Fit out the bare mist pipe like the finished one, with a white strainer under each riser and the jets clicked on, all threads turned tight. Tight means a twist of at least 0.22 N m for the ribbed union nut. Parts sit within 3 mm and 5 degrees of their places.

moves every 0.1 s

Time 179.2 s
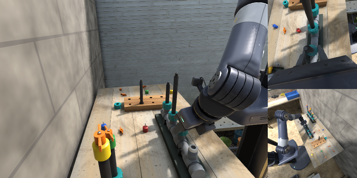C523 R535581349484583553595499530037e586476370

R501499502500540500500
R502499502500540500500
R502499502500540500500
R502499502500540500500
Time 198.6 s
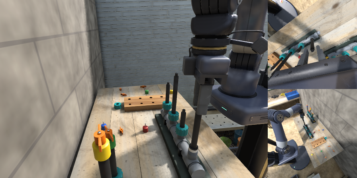C523 R537547328500600500484500401032e592461387

R491469516500485497500
R483480529500477495500
R476493539501470494500
R474504543501466494500
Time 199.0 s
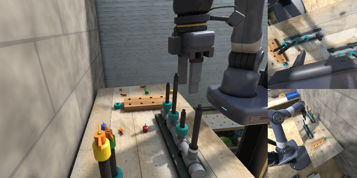C523 R530539339507600501516500401052e590460392

R475510543502463494500
R476513542504462494500
R476513539505461494500
R476512538506460495500
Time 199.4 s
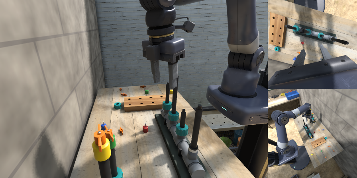C523 R520544357514598511566499425052e582463394

R477512539506460496500
R476512539507459497500
R476511538507459498500
R476512537508459499500
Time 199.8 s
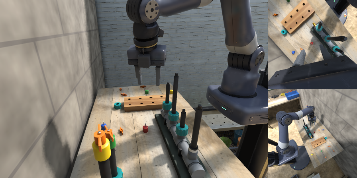C523 R510549374508596527597499476052e577466396

R475512536508459500500
R474511536507460502500
R473511536507460503500
R473511536507460504500
